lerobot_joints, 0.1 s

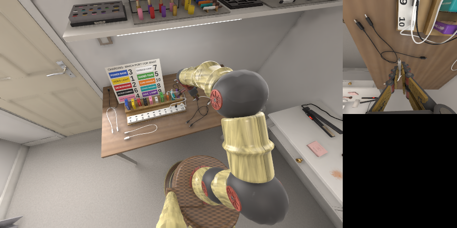R joints -14 -3 50 83 -37 52 106, 590 3 146, 18 -45 -88, 93 37 0, 7. Torso joints 131. Base. Camera 43 193 826, 51 0 -86, 1 -100 0
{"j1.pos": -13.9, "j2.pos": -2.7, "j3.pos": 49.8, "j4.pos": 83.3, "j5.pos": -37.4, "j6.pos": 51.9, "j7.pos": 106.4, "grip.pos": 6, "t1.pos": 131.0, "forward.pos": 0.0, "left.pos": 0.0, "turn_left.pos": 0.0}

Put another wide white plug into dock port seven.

{"j1.pos": -20.5, "j2.pos": 1.1, "j3.pos": 52.5, "j4.pos": 80.2, "j5.pos": -43.8, "j6.pos": 56.5, "j7.pos": 120.7, "grip.pos": 0, "t1.pos": 130.9, "forward.pos": 0.0, "left.pos": 0.0, "turn_left.pos": 0.0}
